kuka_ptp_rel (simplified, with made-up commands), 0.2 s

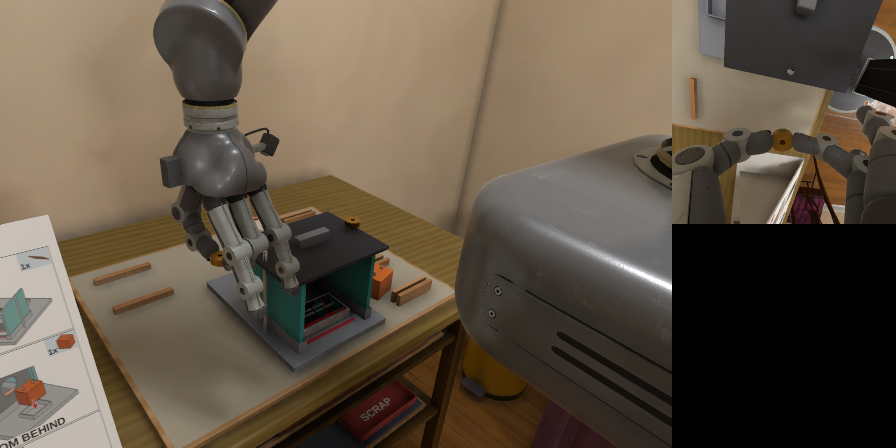R joints 19 51 45 116 -68 48 -143, 503 149 177, -4 -1 -100, -97 -22 4, 19, tips 0 -24 157, 30 94 176, 0 18 159, -30 99 175. Torso joints 976. Base. Camera 19 363 504, 69 -57 -45, -61 -79 7

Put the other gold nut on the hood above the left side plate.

PTP_REL {A1 5.17, A2 -0.90, A3 -0.28, A4 1.16, A5 -0.25, A6 -0.75, A7 -8.21}
GRIP(4.1)
